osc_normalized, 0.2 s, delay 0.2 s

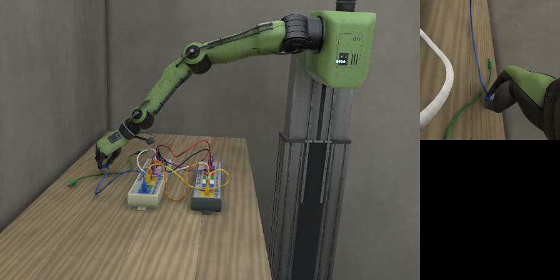R 36 -808 34, -37 -34 -87, 67 -74 1, 3, tips 14 33 125, 16 59 126, 6 44 65, -10 42 56. Base. Camera 1482 -546 543, -96 8 -27, 7 100 4

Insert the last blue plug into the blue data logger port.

[0.001, -0.003, 0.130, 0.000, 0.000, 0.000, 1.00, 0.000, 0.000, 0.000, 0.000, 0.000, 0.000, 0.000, 0.000, 0.000, 0.000, 0.000, 0.000, 0.000, 0.000, 0.000]
